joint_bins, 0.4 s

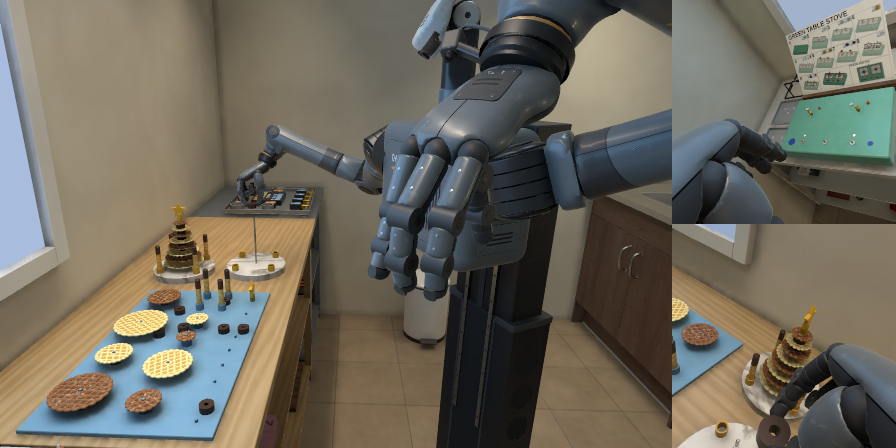R joints -30 56 58 88 89 -84 -16, 286 -695 221, 5 32 -95, 97 -24 -3, 12, tips 17 27 123, 25 65 125, 6 45 64, -14 42 57. L joints 80 139 -62 114 -71 72 -160, 393 441 476, 0 0 -100, -94 -34 0, 96, tips 17 13 122, 29 -106 123, 6 -107 125, -18 -107 121. Torso joints 740. Base. Camera 599 706 596, -38 -87 -30, -92 40 1

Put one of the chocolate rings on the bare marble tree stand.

122 114 128 152 126 131 140 0 128 128 128 128 128 128 128 128 128 128 128 128 128 128 128 128 128 128 128 255 128 128 128 128 128 128 128 128 128 128 128 128 128 128 128 128
